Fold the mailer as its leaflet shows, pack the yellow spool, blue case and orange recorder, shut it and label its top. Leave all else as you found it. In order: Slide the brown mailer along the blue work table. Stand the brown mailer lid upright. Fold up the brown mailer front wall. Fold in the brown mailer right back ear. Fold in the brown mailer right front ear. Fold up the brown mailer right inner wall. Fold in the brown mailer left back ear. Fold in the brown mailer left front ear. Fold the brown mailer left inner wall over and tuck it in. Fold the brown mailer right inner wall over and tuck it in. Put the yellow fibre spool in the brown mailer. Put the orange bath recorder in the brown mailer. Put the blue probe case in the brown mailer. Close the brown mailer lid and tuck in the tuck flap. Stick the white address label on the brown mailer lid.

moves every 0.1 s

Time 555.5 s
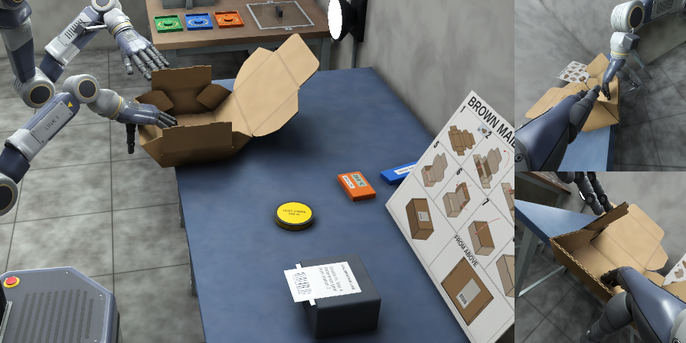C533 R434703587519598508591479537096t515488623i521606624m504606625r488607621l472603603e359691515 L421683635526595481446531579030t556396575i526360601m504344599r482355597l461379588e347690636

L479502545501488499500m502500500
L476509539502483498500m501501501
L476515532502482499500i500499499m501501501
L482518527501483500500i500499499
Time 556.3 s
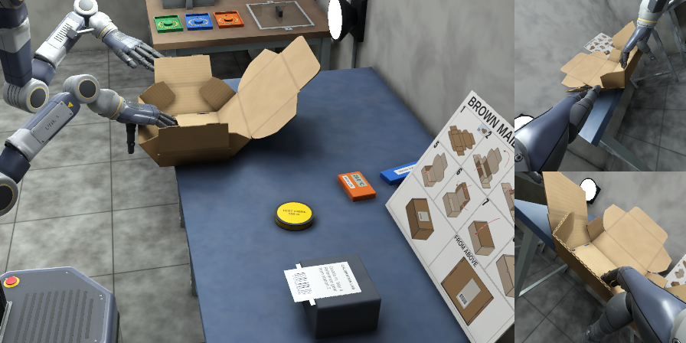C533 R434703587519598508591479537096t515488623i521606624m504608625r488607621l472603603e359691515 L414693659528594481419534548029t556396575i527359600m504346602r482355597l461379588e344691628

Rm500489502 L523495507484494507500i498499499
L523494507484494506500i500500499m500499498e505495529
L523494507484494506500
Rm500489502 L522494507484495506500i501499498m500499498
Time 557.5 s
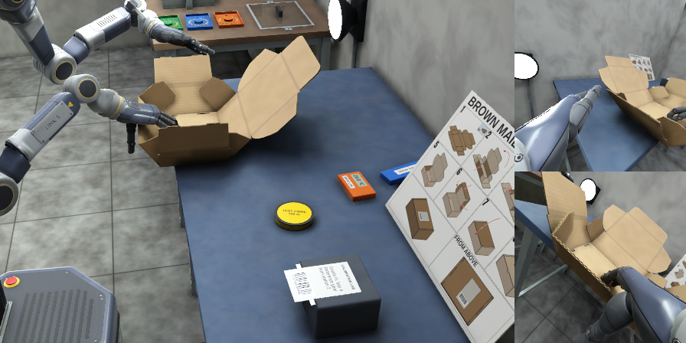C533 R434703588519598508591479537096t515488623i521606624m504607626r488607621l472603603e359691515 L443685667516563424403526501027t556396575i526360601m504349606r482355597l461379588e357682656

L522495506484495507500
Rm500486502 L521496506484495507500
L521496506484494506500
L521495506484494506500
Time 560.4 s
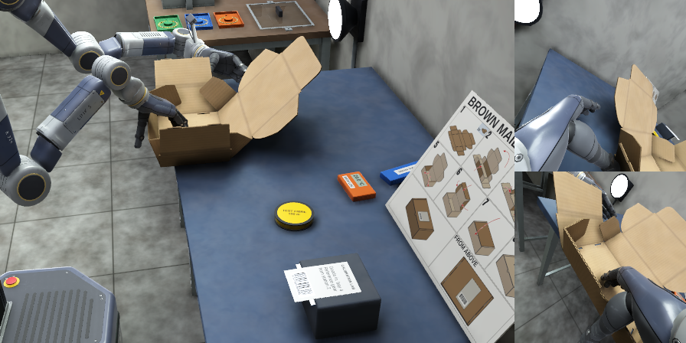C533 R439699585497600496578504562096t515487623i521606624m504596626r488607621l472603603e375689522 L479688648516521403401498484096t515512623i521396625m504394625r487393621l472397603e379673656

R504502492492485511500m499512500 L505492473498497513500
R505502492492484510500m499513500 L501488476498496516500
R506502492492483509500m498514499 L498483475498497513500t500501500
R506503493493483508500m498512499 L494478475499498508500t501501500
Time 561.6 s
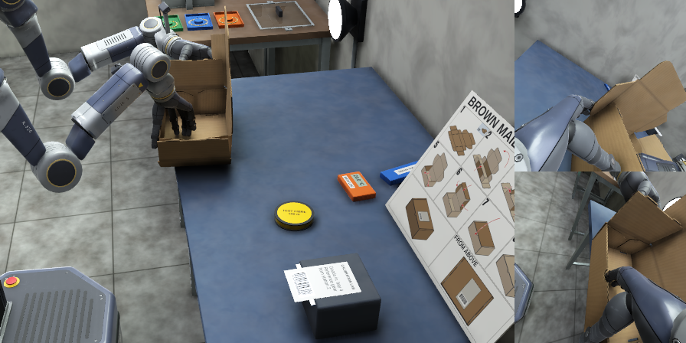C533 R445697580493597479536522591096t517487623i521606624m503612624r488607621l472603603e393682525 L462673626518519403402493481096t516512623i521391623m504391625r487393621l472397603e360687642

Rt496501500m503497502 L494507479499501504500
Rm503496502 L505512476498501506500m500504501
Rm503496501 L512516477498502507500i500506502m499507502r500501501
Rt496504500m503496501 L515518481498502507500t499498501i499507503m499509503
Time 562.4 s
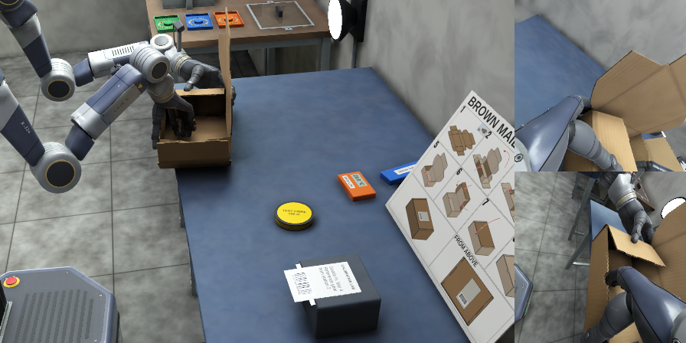C533 R445697580493598479536522591096t515489623i521606624m504608625r488607621l472603603e393682524 L470684616516516403404480481096t519516622i521397625m504398626r488393622l472397603e362687640

Rt498506501m502496502 L504511498t494491503i500499500m500496499
Rt498505501 Lt493491503i500498500
Rt497503500m502495502 Lt492491503
Rt497501500m502495502 Lt491490502m500499500
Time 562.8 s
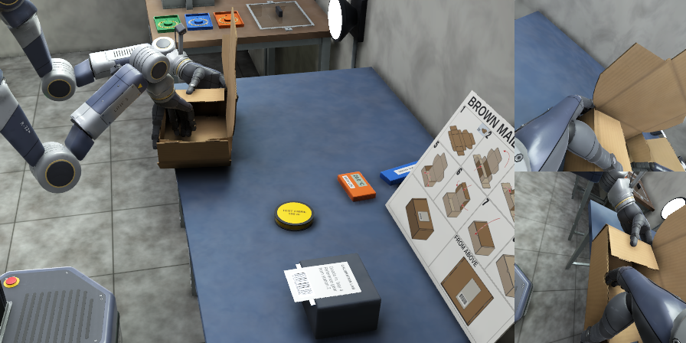C533 R445697580494598479536522591096t516491623i521606624m504608625r488607621l472603603e393682524 L470685616516515402404479481096t519514623i521394624m504394625r488393622l472397603e363686640

Rm502494502 Lt491490502i499501500
Lt490491502
hold
Rt497502500m502494502 Lt491492501
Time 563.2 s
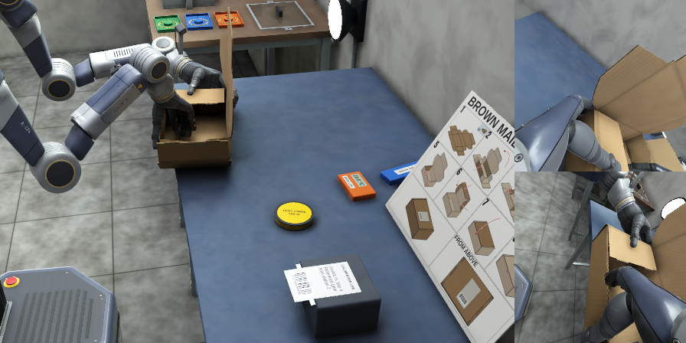C533 R445697580494598479536522591096t516491623i521606624m504608625r488607621l472603603e393682524 L471685616516515402404479481096t517512623i521396625m504393625r488393622l472397603e363686640

Lt491492501
Rm502493502 Lt491492501i500498499
Lt491493501i500497499
hold
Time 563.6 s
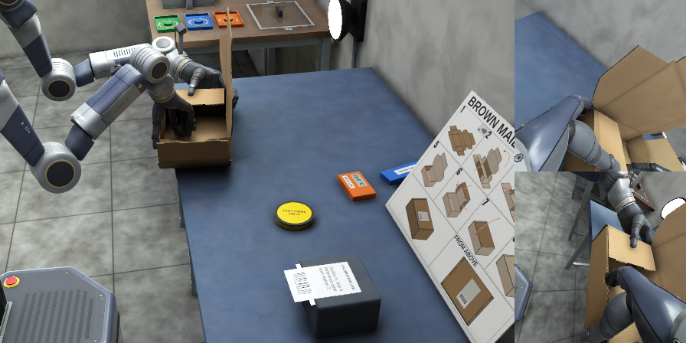C533 R445697580494598479536522591096t516492623i521606624m504608625r488607621l472603603e393682524 L471685616516515402404479481096t516511623i521396625m504393625r488393622l472397603e363686640

Lt491494501i500496499
Rm502493502 L501504500
hold
Rt496501500m502492502 Lt491494500
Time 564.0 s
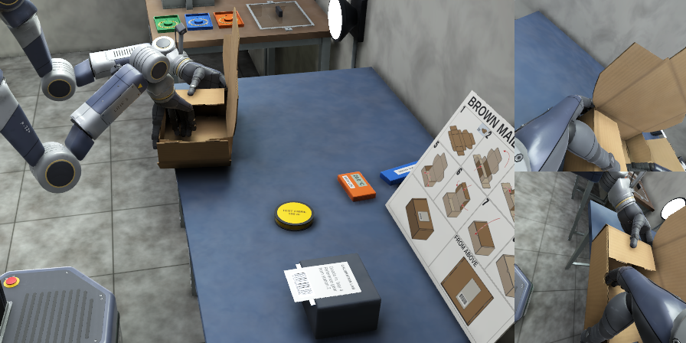C533 R445697580494598479536522591096t516491623i521606624m504607625r488607621l472603603e393682525 L471685616516515402404479481096t516511623i521393623m504393625r488393622l472397603e363686640

Li500501500
Lt491495500i500502501
Rt496502500
Lt491495500
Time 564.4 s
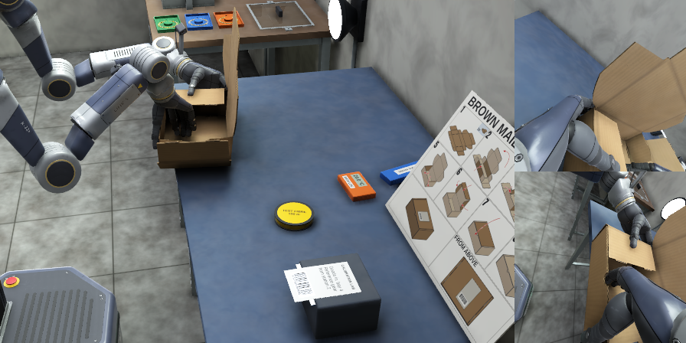C533 R445697580494598479536522591096t515491623i521606624m504607625r488607621l472603603e393682525 L471685616516515402404479481096t515512623i521393624m504393625r488393622l472397603e363686640

Rm501491502 Lt491495500
hold
Lt490495500
R498506498m502491502 Lt490494500
Li501502501
hold
Lt490493501
hold
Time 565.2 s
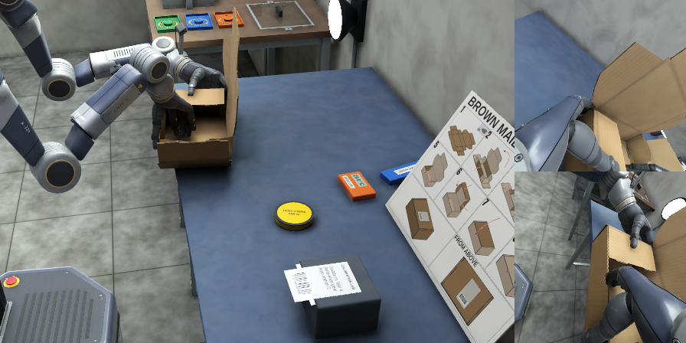C533 R445697580493598479536522591096t515491623i521606624m505604625r488607621l472603603e393682525 L471685616516515402404478481096t515511623i521393624m504393625r488393622l472397603e363686640

Lt490493500i500502501
Rm501495502 Lt491494500
Rm500496502
Rt497502500 Lt491495499i500502501
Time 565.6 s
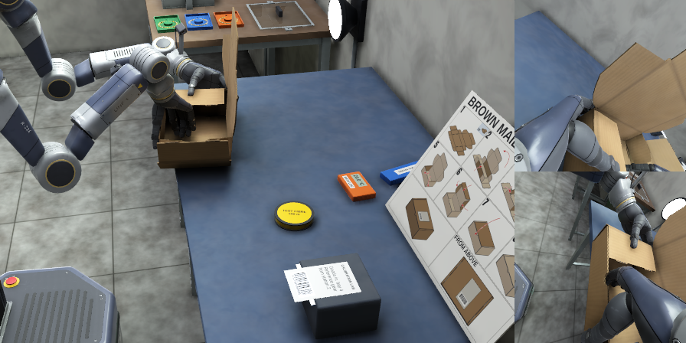C533 R445697580493598479536522591096t515491623i521606624m505604626r488607621l472603603e393682525 L471685616516515402404478481096t515511623i521394624m504393625r488393622l472397603e363686640

Rt498502500m500497502
R499505498t498504502i500498501m500495501r500498500l500498501
R499489498t499517502i500490501m500490500r500489500l500492504 Lt495496500
R499467498t499518502i500489501m500489500r500487500l500490505
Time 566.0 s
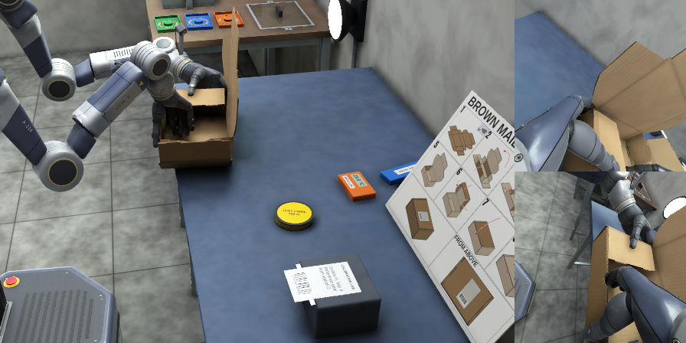C533 R444696580492597478535523591090t515495624i521602625m504599626r488603621l473599605e394682525 L471685616516515403404479481096t515512622i521395624m504393625r488393622l472397603e363687640

R500449503500498501500t500512500i500487500m500490499r500488500l500489504 Lt499496501
R499446506504497500500t500507499i500488500m500489499r500488500l500491502 Lt499496501
R500457511509495499500t500503500i500489500m500490500r500489500l500496501 Lt496496500
R502473515514493498500t500503500i500495500m500495500r500495500l500497500 Lt495496500i499500500
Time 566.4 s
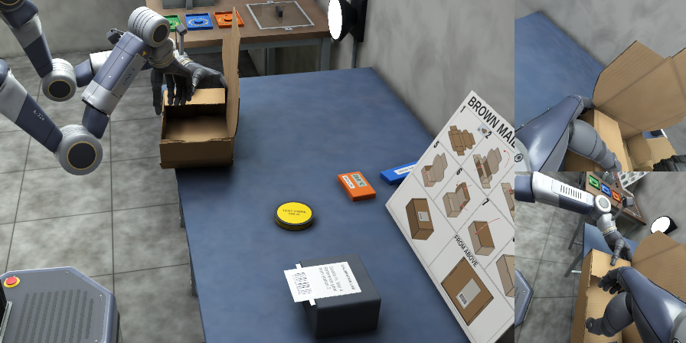C533 R445674584494599487530515594059t515510625i521584625m505584625r488585621l472587609e404674530 L471686616516515402404479481096t518511622i522395624m504393625r488393622l472397603e363687640

R503485517517492497500t500502500i500499500m499500500r500497500
R503491518518492496500t500514499i500495500m500498500 Lt495496501
R503492518517492496500t500501500i500499500m500499500 Lt497497501
R503492518517492497500t500497500 Lt498497501
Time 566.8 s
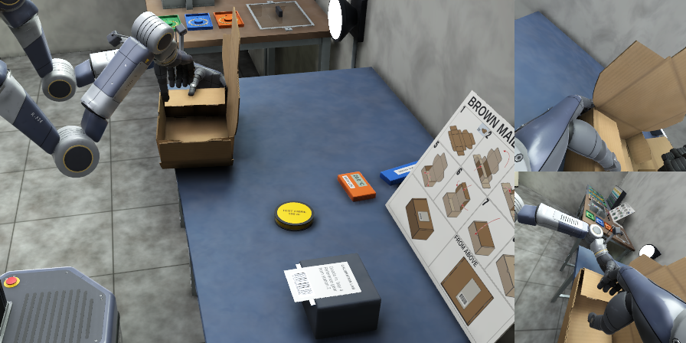C533 R447669593499599512518488598051t515516624i521581625m504583625r488583621l473585609e402676530 L471686616516515402404479481096t517511622i521394624m504393625r488393622l472397603e363687640

R503493518517493497500i500501500 Lt495496501
R503494518518493496500 Li500502501
R502495519518492496500
R502498521517492497500
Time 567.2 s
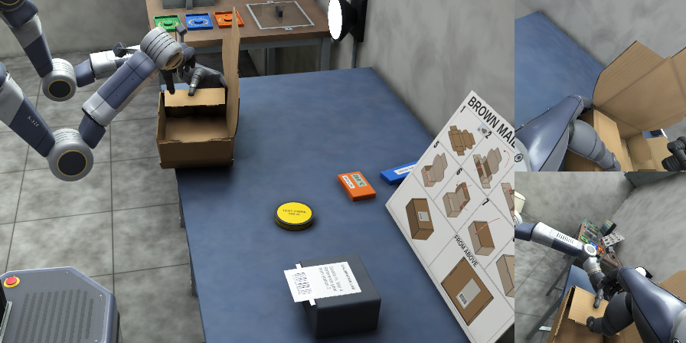C533 R448667601501594535507465594056t515512624i521582625m504583625r488583621l473585609e399678530 L471686616516515402404479481096t517511623i521394624m504393625r488393622l472397603e363687640

R500504525516492498500 Lt497497500
R498512528515492499500 Lt496497500
R497517522511495500500 Lt501497500
R498518510506498500500
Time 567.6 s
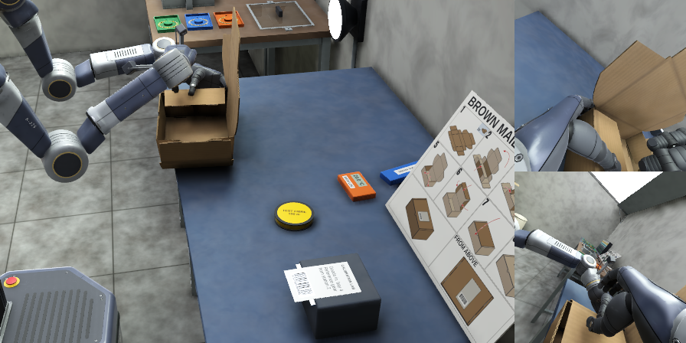C533 R448672614497584554497446584056t515512624i521582625m504583625r488583621l473585609e395680532 L471686616516515402404479481096t519511622i521394624m504393625r488393622l472397603e363687640

R499518502 Lt495496500
R499517499 Lt493496501
R499512499 L503500498500501503500
L508498495500503506500i499501500
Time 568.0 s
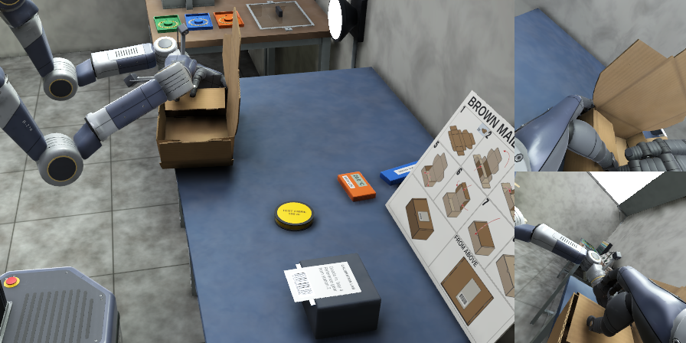C533 R448678614497584555497445584054t515513624i521582625m504583625r488583621l473585609e393681531 L472686615514516402405476482096t513508623i521395624m504393625r488393622l472397603e364686641

L512496493499504508500t501500500
Rt500498500 L512496493499504509500t503504501i500499500
Rt500497500 L508496500500503506500t503504500
L503495513t500503500
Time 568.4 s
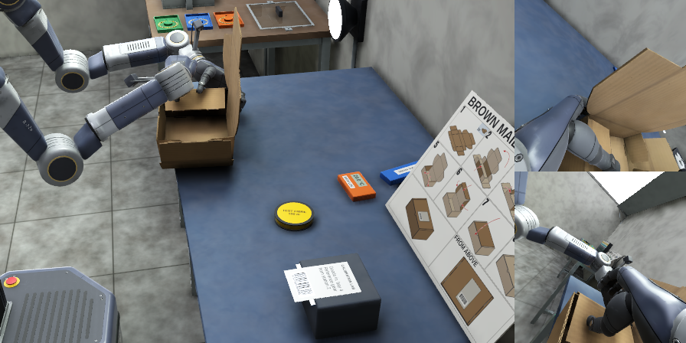C533 R448678614497584555497445584054t515513624i521582625m504583625r488583621l473585609e393681531 L476684615507516402407466488096t516511623i521394624m504393625r488393622l472397603e371682645

L500495528e505493514
Rt500496500 L500495541e506490518
L500495548500500498500e509487519
Rt500496500 L500494548501500497500
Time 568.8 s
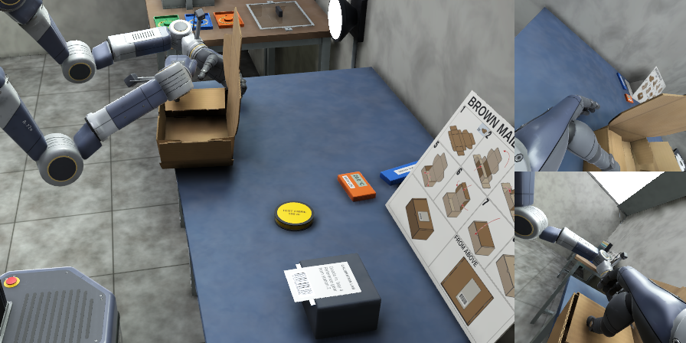C533 R448678614497584555497445584055t515512624i521582625m504583625r488583621l473585609e393682531 L476682633508516402406468487096t515512623i521395624m504393625r488393622l472397603e374678652

R499502501495500500500t500496500 L496491546502501495500
R499504503487500499500t500496500 L489487542503502493500
R499505504483500499500 L479480531503502490500
R499505504482500499500t500495500 L468474516503502486500
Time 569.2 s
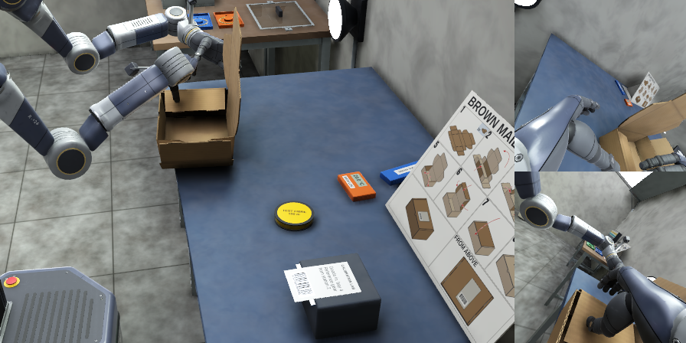C533 R448680615498593538496462593056t515512624i521582625m504583625r488583621l473585609e397679533 L470676649508519402403481489096t515512623i521395624m504393625r488393622l472397603e374675658

R498505503482500499500 L461471506503503484500
R498505503482500499500 L460470503503504484500
R499506503483500499500t500498501 L472479502502503489500
R500508502483500499500 L488491500
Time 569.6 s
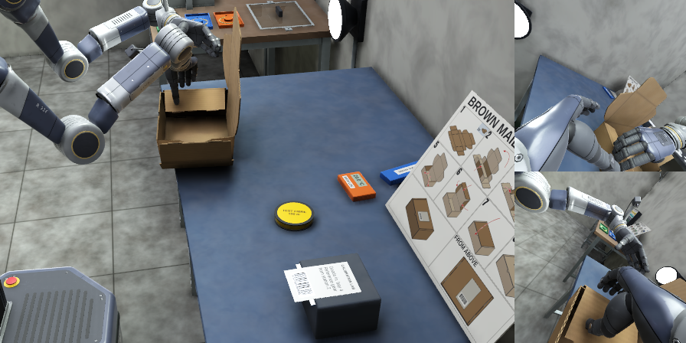C533 R448683616500599511496489599059t515508625i521582625m504583625r488583621l473585609e403673537 L456666651508521403400500492096t515512623i521395624m504393625r488393622l472397603e366680656

R500511501484500500500t500500501
R500512499486500500500t500501500
R499513498491500499500t500501500
R499515498t500501500
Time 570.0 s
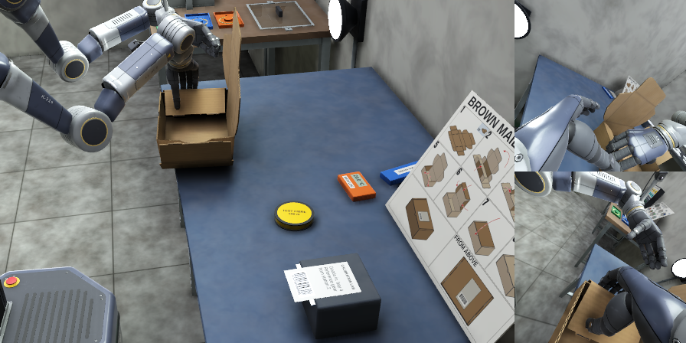C533 R448688615500600493496507600058t515509625i521582625m504583625r488583621l473585609e407668541 L456666651508521402400500492096t515512623i521395624m504393625r488393622l472397603e366680656

R499517497501500500500t500501500
R499517496t500502499
R499512497502500500500
hold
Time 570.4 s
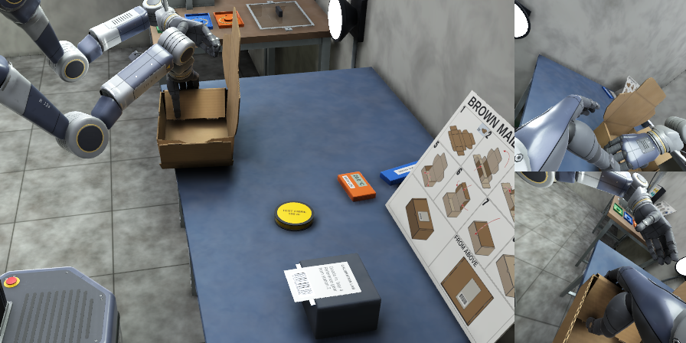C533 R448694614500600494496506600057t515510624i521582625m504583625r488583621l473585609e405671539 L456666650508521402400499492096t515512623i521395624m504393625r488393622l472397603e366680656

Rt500502500
hold
Ri500498500m500498500r500498500l500499500
Rt500501500i500495500m500495500r500495500l500495500
hold
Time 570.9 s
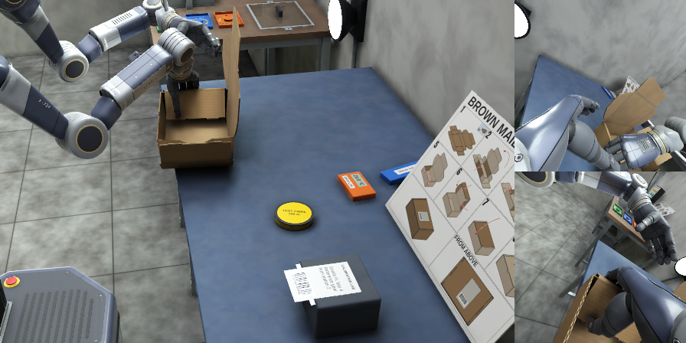C533 R448694614500600495496505600054t515510624i521579625m504580625r488580621l473581609e405671539 L456666651508521402400499492096t515512623i521395624m504393625r488393622l472397603e366680656

Ri500495500m500495500r500495500l500496500
Rt500502500i500499500m500499500r499500500l500495500
Rt501515499i500495499m500498499r500499500
Rt502527496i500489498m500495498r500498500l500499500
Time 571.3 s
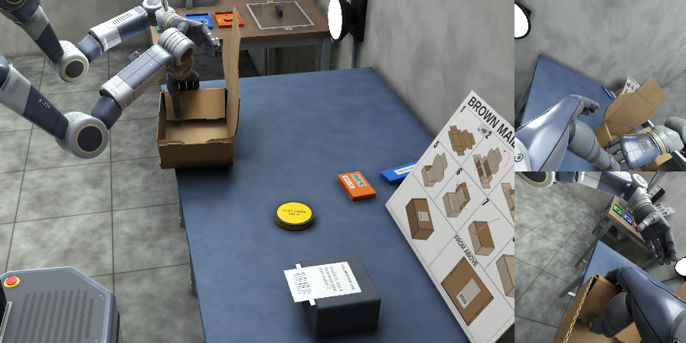C533 R448694614500600495496505600047t515515624i521576625m504578625r487579622l472577609e405671539 L456666651508521402400499492096t515512623i521395624m504393625r488393622l472397603e366680656

Rt502532494i500486497m500493498r500496500l500499500
Rt501522495i500486497m500492498r500496499l500499500
R499499500t501516496i500481496m500490499r500496499
R499499501i499482496m500491499r500496500l500499500
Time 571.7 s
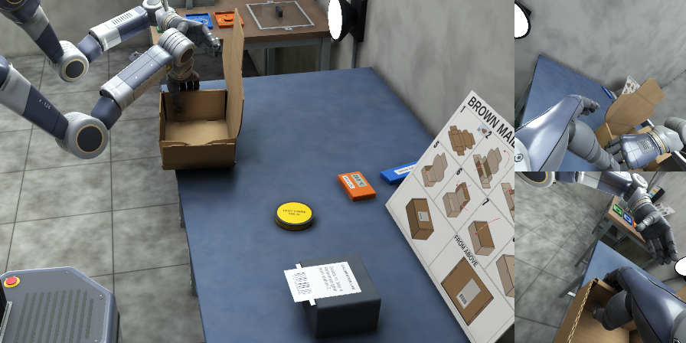C533 R448694615500600495496505600017t516534621i521565624m504568623r487574621l473576609e404671539 L456666651508521402400499492096t515512623i521395624m504393625r488393622l472397603e366680656

R499499502501499500500t501513496i499483495m500492499l500498500
R499499502t501517494i499484495m500493499r500497500
R499499502501500500500t501518494i500484495r500497500
R499499502t501519493m500494499r500497500l500498500
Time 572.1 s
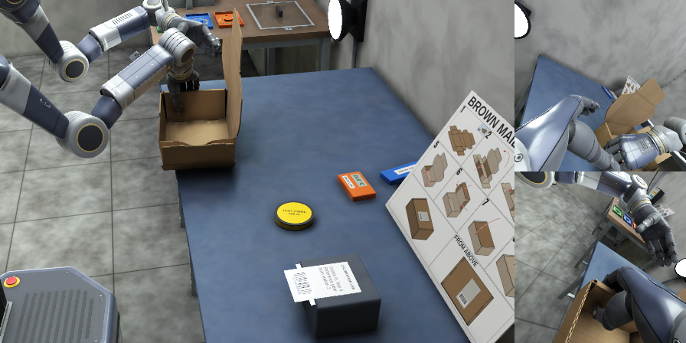C533 R448694616500600496495504600016t516533622i521563624m504565624r487570621l473575609e405671540 L456666651508521402400499492096t515512623i521395624m504393625r488393622l472397603e366680656

R499499502501500500500t501520493i500484495m500493498r500497500
R499500503i499483495r500497500
R499500502501499500500
R499499502t501521493i499483494m500492498r500497500l500498500
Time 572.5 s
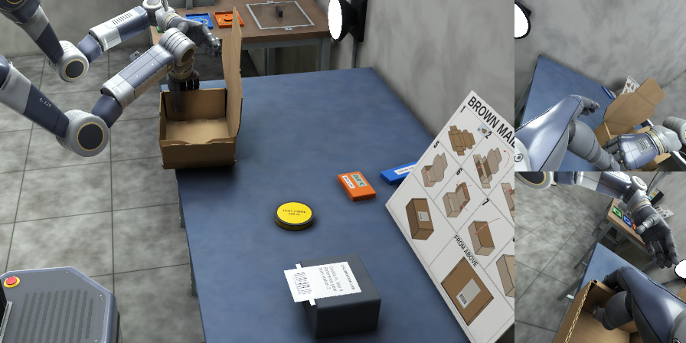C533 R448694617500600497495503600015t516533623i521562625m504564624r487566621l473573609e405670540 L456666651508521402400499492096t515512623i521395624m504393625r488393622l472397603e366680656

R499499502501500500500
R498500502t501522492m501492497r500497499
R498500502501500500500
R499500502
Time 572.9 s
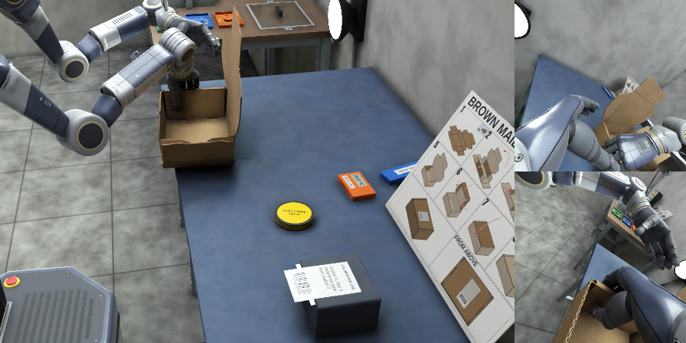C533 R448694619500600498495502600015t516533623i521562625m504564625r487565621l473571609e405670541 L456666650508521402400499492096t515512623i521395624m504393625r488393622l472397603e366680656

R499500502499499500500
R499499501496499499500l500499500
R499499501494500499500
R499499500494500500500
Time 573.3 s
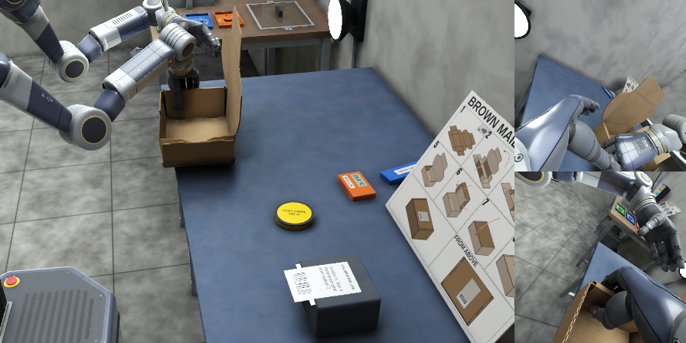C533 R447694619500600491494509599015t516533623i521562625m505563624r487565621l473571609e406668543 L456666651508521402400499492096t515512623i521395624m504393625r488393622l472397603e366680656

R499499500494500500500
R499499500495500499500t501523491i499483494m500491497l500498500
R499498499497500499500
hold
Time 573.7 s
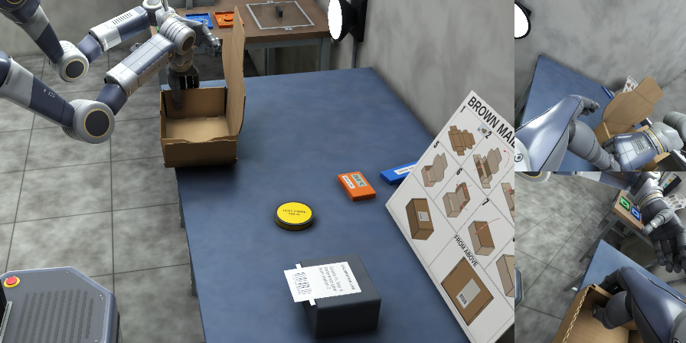C533 R447694619501599485494515599012t515533623i521559625m504561624r487564620l473569609e407666545 L456666651508521402400499492096t515512623i521395624m504393625r488393622l472397603e366680656

hold
hold
Rt501524491m500492497r500499500l500499500
hold
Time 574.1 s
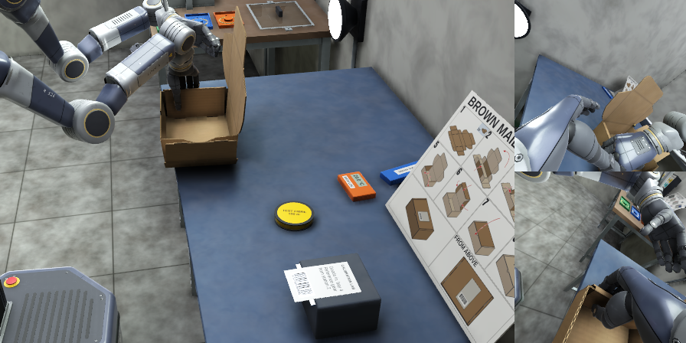C533 R448694619501599485494515599010t515534623i521559625m504561624r487563620l473568609e407666545 L456666651508521402400499492096t515512623i521395624m504393625r488393622l472397603e366680656

hold
R498499499t501522491i500484494m501491496l500498500
hold
hold
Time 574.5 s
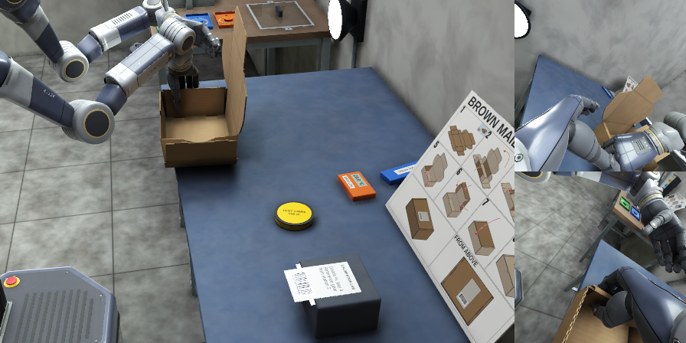C533 R447694619501599485494515599008t516536623i522558625m505560624r487563620l473567609e407666545 L456666651508521402400499492096t515512623i521395624m504393625r488393622l472397603e366680656

Ri498485494m500491496r500499500l500498500
hold
R501500499501499500500
R505500501505497501500
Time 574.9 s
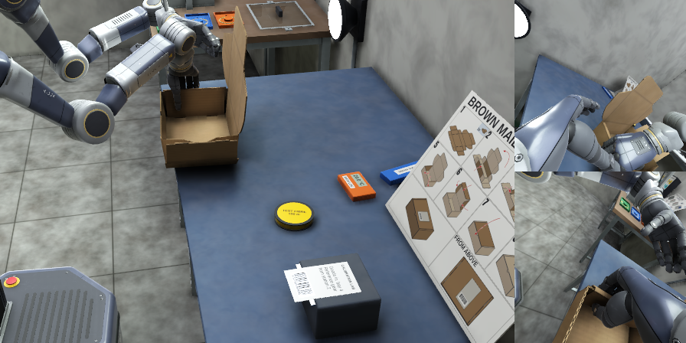C533 R448694620501599486493514599007t515536623i520558625m504559624r487562620l473565609e407666545 L456666651508521402400499492096t515512623i521395624m504393625r488393622l472397603e366680656

R508499504509494501500m500491496r500499500l500499500
R509499505510492501500
R508500504510493501500
R505503501508497501500
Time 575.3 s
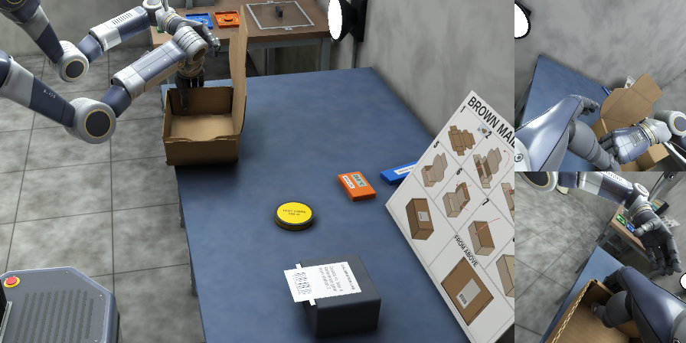C533 R452695622499600501483499599006t517537622i520558625m504558623r487561620l473564609e408665544 L456666651508521402400499492096t515512623i521395624m504393625r488393622l472397603e366680656

R501506498506499500500t499520492i500484493r500499500l500499500
R499509497504500500500
R499511498503500501500t498519493m501492496
R499511498
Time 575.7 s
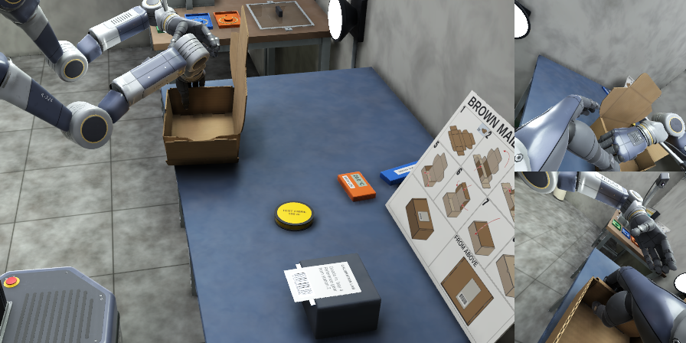C533 R452695623499600508483492598003t516538622i521557624m504556622r487560620l473563609e407667543 L456666650508521402400500492096t515512623i521395624m504393625r488393622l472397603e366680656

hold
Ri499485494r500499500l499499500
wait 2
R499507497t498512496i499490497m500495498l500499500
R498505497t499503499i500498499m500499499l501500500
R498503498t500499500i500501500m500501500r500502500l500502500
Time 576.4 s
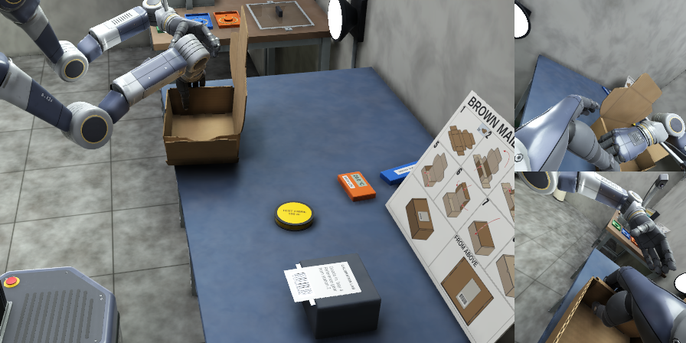C533 R452695623499600508483492598005t516538622i521558625m504557622r487559620l473562609e407667543 L456666651508521402400499492096t515512623i521395624m504393625r488393622l472397603e366680656

R499502498t500498500i500502500m500502500r500503500l500504500
R498499498t500497500i500503500m500503500r500505500l500505500
R498492498500500500500t500494501i500506500m500505501r500506500l500507500
R498474497t499483501i500515500m500514501r500511501l500512500
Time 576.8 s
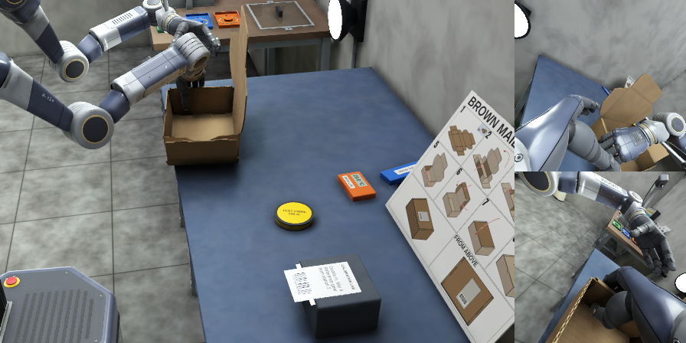C533 R452693622498600507483493598016t516532623i522564625m504562623r487565620l473570609e407667543 L456666651508521402400499492096t515512623i521395624m504393625r488393622l472397603e366680656

R499456496t499477502i500521501m500517502r500517502l499519500
R500452493t499481501i500517501m500515502l500515500
R501460488500501500500m500512501r500511500
R503475475499503500500
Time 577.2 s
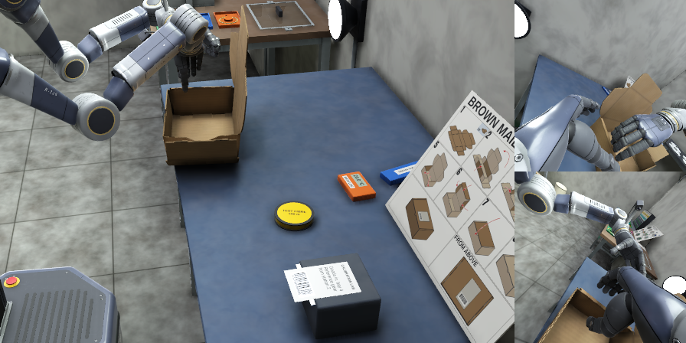C533 R452675618499600507484493598056t515511624i522583626m504581625r487583622l473587609e411662543 L456666651508521402400499492096t515512623i521395624m504393625r488393622l472397603e366680656

R505490462498504500500t500498500i499501500
R506499453498504500500m500502500
R506501450497505500500r500501500 L499499495
R506504451497505500500 L499499476e493507491
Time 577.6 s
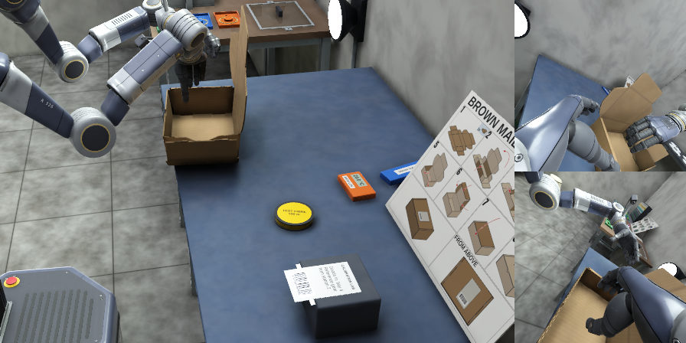C533 R455674601500600504490496599059t515509624i521584626m504584625r487584622l473587609e411667535 L456666650508521402400500492096t515512623i521395624m504393625r488393622l472397603e366680655

R506510456498505500500 L499500455500500499500e489513481
R504524470 L498500445
R501538485499501500500 L498500444
R500547495 L499500445
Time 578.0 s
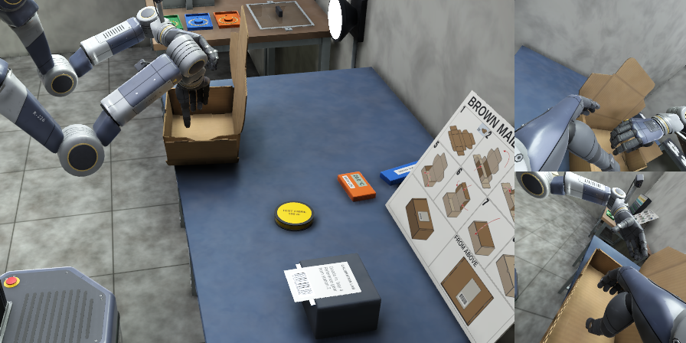C533 R457687587500600502495498600059t515509624i521584626m504584625r487585622l473587609e406673527 L456666626508521403400500492096t515512623i521395624m504393625r488393622l472397603e361686645

R499547499 L499500449
R499535500 L498500469
R499521499 L498500489
R499510500
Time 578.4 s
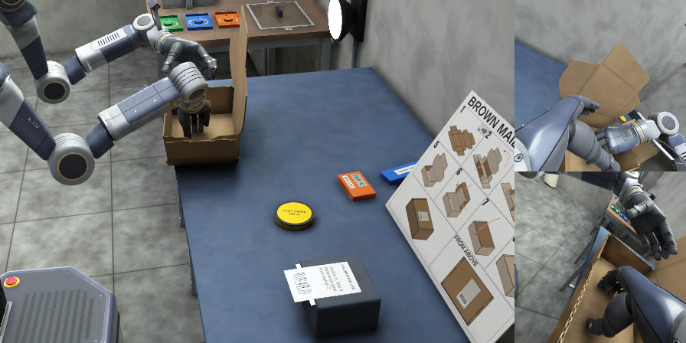C533 R457700587500600502495498600060t515509624i521584626m504584625r487585622l473587609e401678526 L456666615508521402400500492096t515512623i521395624m504393625r488393622l472397603e358688639

hold
hold
hold
R499503499 L500509497
